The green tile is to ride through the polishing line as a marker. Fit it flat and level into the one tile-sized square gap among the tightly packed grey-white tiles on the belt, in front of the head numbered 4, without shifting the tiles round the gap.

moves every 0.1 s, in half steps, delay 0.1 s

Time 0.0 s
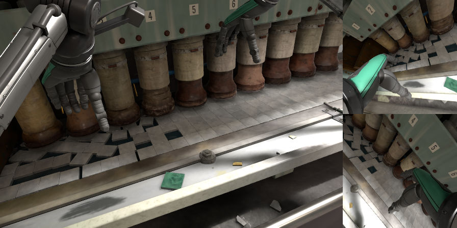C530 R539542393501600499435501576096t515488623i521606624m504606625r487607622l472604602e623541362 L456548343500600501564501423096t515512623i521394624m504394625r487393622l472396602e454540250

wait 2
Ri501500500r500489501l500498501
Ri502500500m501500500r500458494l502476507
Rm502500500r502436467l506446496
Rm502500500r503448447l507438468
Ri501500500r502475456l504461454
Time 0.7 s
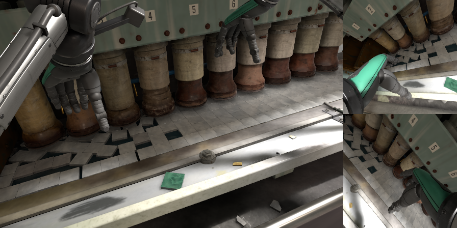C530 R539542394501600499435501576096t515488623i523605624m505606625r488551604l476564606e623541362 L456548343500600501564500423096t515512623i521394624m504394625r487393622l472396602e454540250

Rl502488462
hold
Ri500498501r500501495l501500494
R494504494500498500500t500506501i500491501m500494500
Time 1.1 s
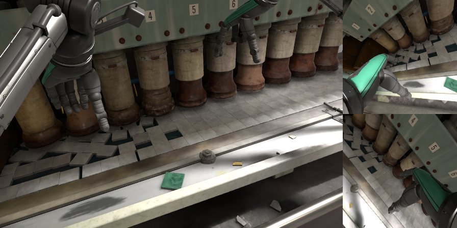C530 R539542394501600499435501576096t515488623i524605624m506606625r490539571l479539561e623541362 L456548343500600501564500423096t515512623i521394624m504394625r487393622l472396602e454540250

R485512486500494500500t500511501i500486501m500488500l500500499
R469528470500488500500t500512501i500488500m500488500
R450544453500482500500t500513500i500491499m500488500
R434556441500478500500t500506500i500496500m500495500
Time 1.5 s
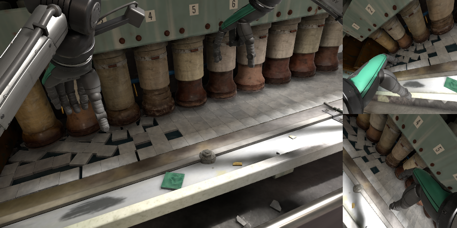C530 R535546390501600499432501573081t515498624i524592626m506596625r490540567l479539560e622543362 L456548343500600501564500423096t515512623i521394624m504394625r487393622l472396602e454540250

R427564433500474500500t500506500i500497500m500495500
R424570428500474500500t500505500i500497500m500498500r500500499
R425572430500474500500t500513500i500493500m500495500r500500497l500500498
R426574432501474502500t500503500i500498500m500499500r500500499l501500500
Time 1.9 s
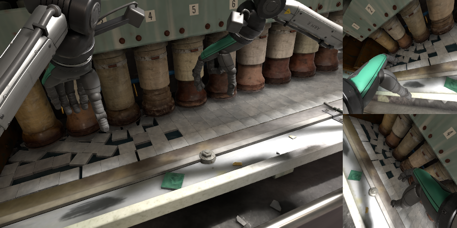C530 R520559376501600499420501560067t515506624i523587625m506589625r490540567l479539560e615548363 L456548343500600501564500423096t515512623i521394624m504394625r487393622l472396602e454540250

R427576433501474502500t500498500i500502500m500499500
R430578434500474500500t500494500r500500501l500500501
R432582438500474500500
R439582443501474502500
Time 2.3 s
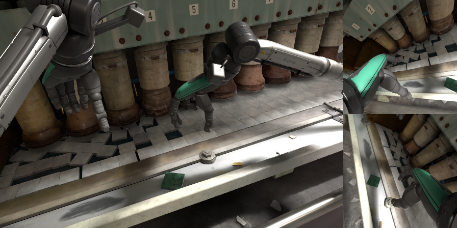C530 R504576361501600500409501542063t515509624i523586625m506587625r490540566l479539559e605556362 L456548343500600501564500423096t515512623i521394624m504394625r487393622l472396602e454540250

R450578453501476502500
R462570466501482502500 L502498499
R475562477500490500500
R487546489500494500500e494526490
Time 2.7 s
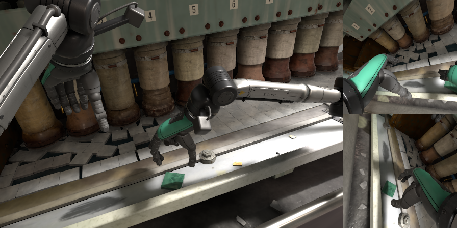C530 R492595350501600500403501525065t515507624i523587625m506587625r490540566l478539560e597564358 L456548343500600501564500423096t515512623i521394624m504394625r487393622l472396602e454540250

R495530496
R499514498
R500504500
hold
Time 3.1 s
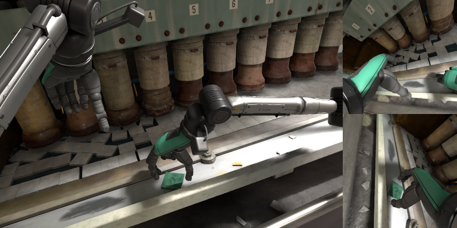C530 R491601349501600500403501524065t515507624i523587625m506587625r490540566l478539560e596567357 L456548343500600501564500423096t515512623i521394624m504394625r487393622l472396602e454540250

hold
R500506504
R500514507
R500516504
R500514500
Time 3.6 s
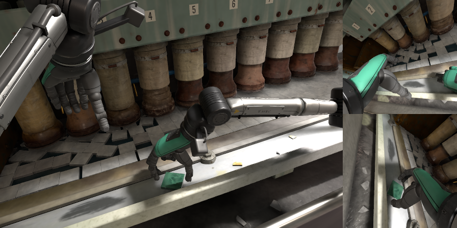C530 R491602350501600500403501524065t515507624i523587625m506587625r490540566l478539560e597567357 L456548343500600501564500423096t515512623i521394624m504394625r487393622l472396602e454540250

R500512500
R500508500
R500506500
hold
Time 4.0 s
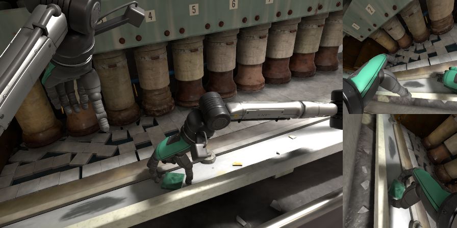C530 R491605350501600500403501524065t515507624i523587625m506587625r490540566l478539560e597568357 L456548343500600501564500423096t515512623i521394624m504394625r487393622l472396602e454540250

R502502499
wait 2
Rt500503500i500497500m501497500
R500502500500500500500t500505500i500494500m500495500
hold
Rt500505500i500495500m500495500
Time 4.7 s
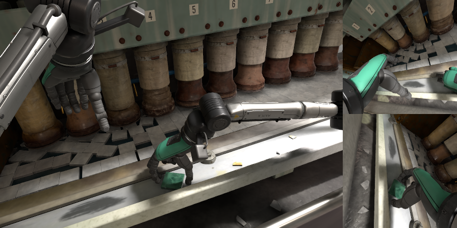C530 R491605350500600501403500524060t515509624i523583625m506584625r490540566l478539560e597568357 L456548343500600501564500423096t515512623i521394624m504394625r487393622l472396602e454540250

Rt500505500i500495500m500495500
Ri500495500m500495500
Rt500505500i500495500m500495500
Ri500495500m500495500
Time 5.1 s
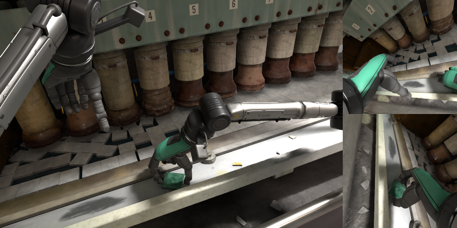C530 R491605350501600500403500524052t515512624i524579625m506579625r490540566l478539560e597568357 L456548343500600501564500423096t515512623i521394624m504394625r487393622l472396602e454540250

Rt501500500i500495500m500495500
Rt500503500i500499500m500499500
Rt500508499i500498499m500498499r500500498l501500498
Rt500510499m500499499r500500497
R502502499i500497500m500497499l501501497
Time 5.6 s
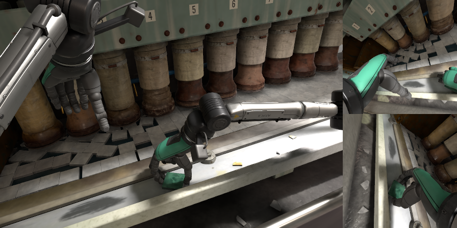C530 R491605350501600500403500524049t515513624i524576625m506577625r490540564l479539558e597568357 L456548343500600501564500423096t515512623i521394624m504394625r487393622l472396602e454540250

R500498500r500500497
R500494500r500500497l501500498
R500488500l500500498
R500480500r500500497l500500498
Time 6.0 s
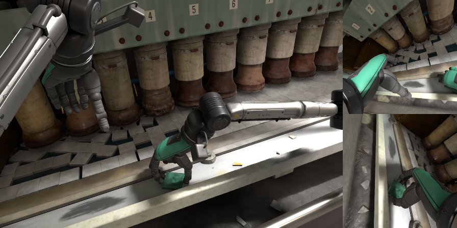C530 R491605350501600500403501524048t515513624i524577626m506577625r490540561l479540556e597568357 L456548343500600501564500423096t515512623i521394624m504394625r487393622l472396602e454540250

R500470500
R500462504498502501500r500501498l500501498
R500456528499512503500
R501454557499524503500
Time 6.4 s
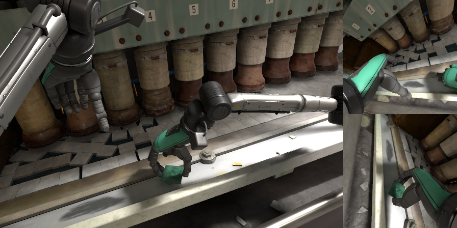C530 R491598351500600500403500525048t515513624i524577626m506577625r490540559l478540553e597566358 L456548343500600501564500423096t515512623i521394624m504394625r487393622l472396602e454540250

R501462587499538505500r500501499l500501499
R503476606497552506500
R503486614498558508500
R501494615498558508500
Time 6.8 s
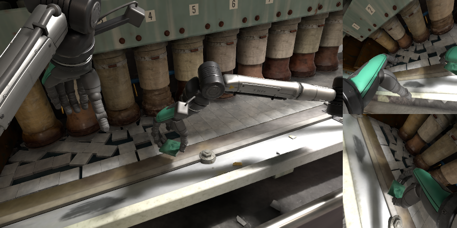C530 R491591374495600499419497559048t515513624i524577626m506577625r490542558l478541552e596562359 L456548343500600501564500423096t515512623i521394624m504394625r487393622l472396602e454540250

R501504610498558508500
R501514603498558508500
R500524581498554508500e469510490
R501530557500548507500
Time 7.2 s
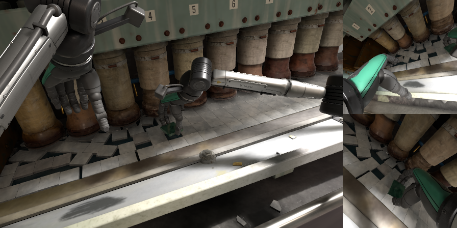C530 R491593394490600499447496585048t515513624i524577626m506577625r490542558l478542552e592561359 L456548343500600501564500423096t515512623i521394624m504394625r487393622l472396602e454540250

R500528532500534504500
R501520513501518502500
R499514503
hold
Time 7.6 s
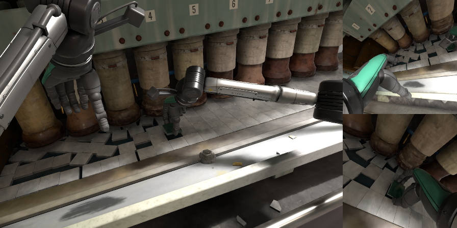C530 R491599401488599501467495594048t515513624i524577626m506577625r490542558l478542552e588563357 L456548343500600501564500423096t515512623i521394624m504394625r487393622l472396602e454540250

R499502498
hold
hold
Rt502508500r500501499
R502500499
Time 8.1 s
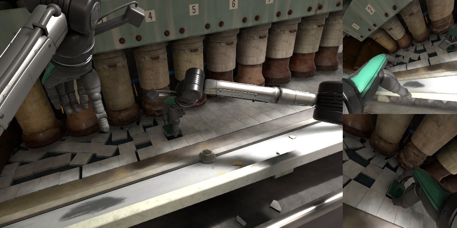C530 R491599401488599501467495594048t515513624i524577626m506577625r490542558l478542552e588563357 L456548343500600501564500423096t515512623i521394624m504394625r487393622l472396602e454540250

R503506498499502503500
R504512500499502505500
R503512501
R500506500
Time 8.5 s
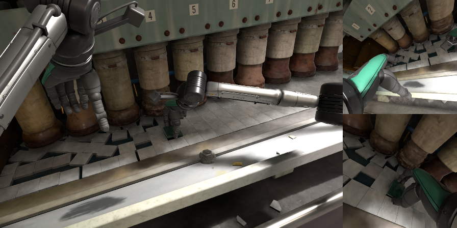C530 R491602400485599501468495594048t516514625i524577626m506577625r490542557l478542552e589565357 L456548343500600501564500423096t515512623i521394624m504394625r487393622l472396602e454540250

R501504497t499507499i499495499
hold
R502502499
hold
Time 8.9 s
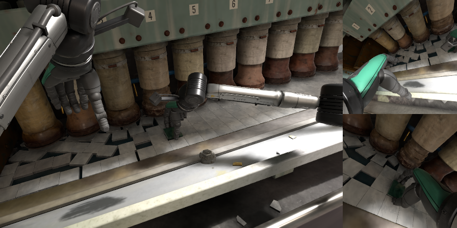C530 R491602400485599501468495594048t515513624i523576625m506576625r490542557l478542552e589565357 L456548343500600501564500423096t515512623i521394624m504394625r487393622l472396602e454540250

R502500499
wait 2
Rt501506500i500497500m500497500
Rt500502500i500499500m500499500
Rt500499500i500501500m500501500
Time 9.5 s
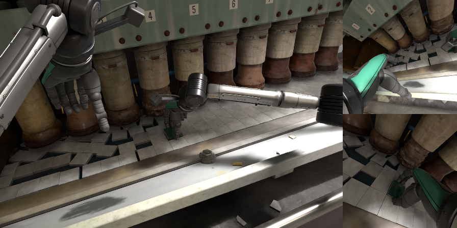C530 R492602400485599501468495594048t515513624i524576625m506577625r490542557l478542552e590565357 L456548343500600501564500423096t515512623i521394624m504394625r487393622l472396602e454540250

Rt500498500i500501500
Rt500498500i500502500m500502500
Rt500497500i500503500m500503500
Rt500494500i500507500m500507500r500499501l500499501
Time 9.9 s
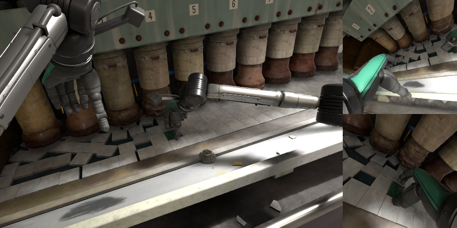C530 R492602400485599501468495594051t515512624i524578625m506578625r490542557l478542552e590565357 L456548343500600501564500423096t515512623i521394624m504394625r487393622l472396602e454540250

Rt500487500i500512500m500512500r500499502l500499504
Rt500481499i500516500m500516500r500498506
Rt501481498r500499506l500500503
Rt501489499
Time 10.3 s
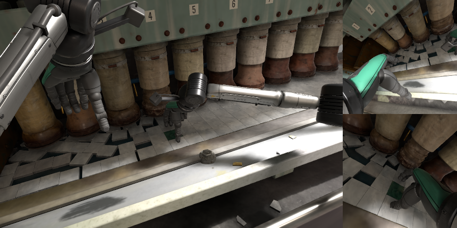C530 R492602400485599501468495594086t515493624i524595626m506595625r490540562l478540556e590565357 L456548343500600501564500423096t515512623i521394624m504394625r487393622l472396602e454540250

Rt500501500l500500502
Rt500507501r500500502
hold
R502496499r500500502l501499502
R502482499
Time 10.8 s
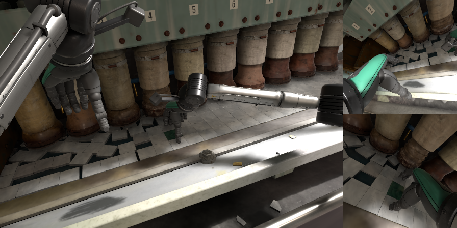C530 R492603400485599501468495594086t515496624i524596625m506597625r490540565l478540558e590565357 L456548343500600501564500423096t515512623i521394624m504394625r487393622l472396602e454540250

R502464496
R504436484499500494500
R510416469500500488500
R514414453501500486500
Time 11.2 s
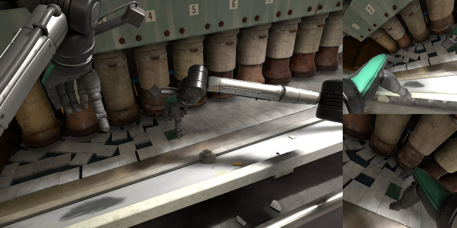C530 R493592398488599500467496594085t515497624i524596625m506597625r490540566l479539559e589560359 L456548343500600501564500423096t515512623i521394624m504394625r487393622l472396602e454540250

R518424443498500485500
R515446450498498485500
R511468466500498488500e493474504
R505488481499500494500e498480504
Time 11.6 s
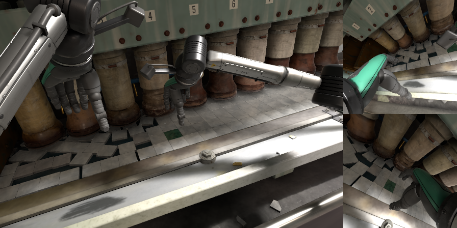C530 R496579388497600501467498594085t515497624i524596625m506597625r490540566l479539559e587555360 L456548343500600501564500423096t515512623i521394624m504394625r487393622l472396602e454540250

hold
R502500499
hold
hold
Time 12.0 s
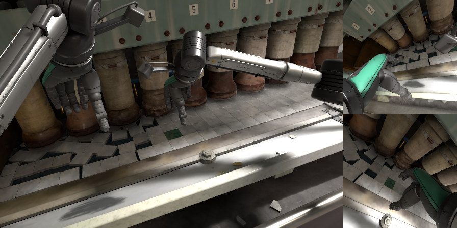C530 R497577386500600500467500594085t515497624i524596625m506597625r490540566l479539559e587553360 L456548343500600501564500423096t515512623i521394624m504394625r487393622l472396602e454540250

hold
R500500500
hold
hold
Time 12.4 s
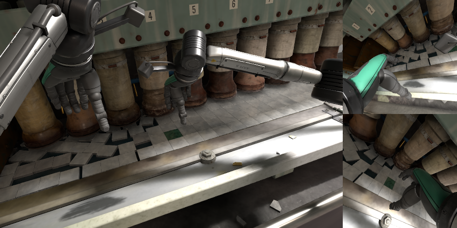C530 R497577386500600500467500594085t515497624i524596625m506597625r490540566l479539559e587553360 L456548343500600501564500423096t515512623i521394624m504394625r487393622l472396602e454540250

hold
hold
hold
hold
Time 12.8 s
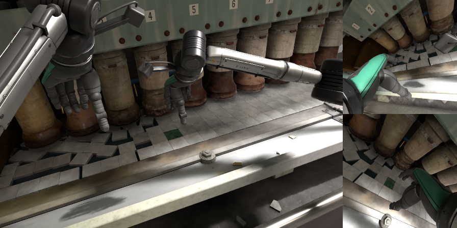C530 R497577386500600500467500594085t515497624i524596625m506597625r490540566l479539559e587553360 L456548343500600501564500423096t515512623i521394624m504394625r487393622l472396602e454540250

done
